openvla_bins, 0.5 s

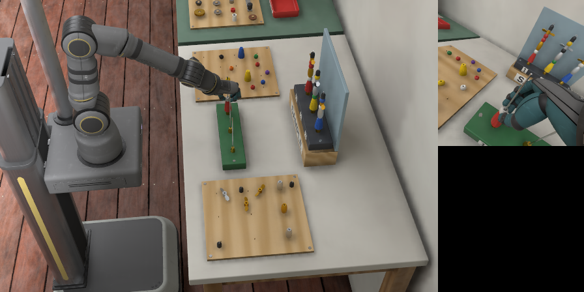R 28 -148 1745, 0 38 92, 100 -8 4, 11, tips 13 25 104, 20 50 105, 5 47 106. Base. Camera 1286, -3 -67 -74

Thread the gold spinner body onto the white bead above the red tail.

128 111 109 128 128 129 119 128 120 128 128 138 128 128 141 128 128 128 128
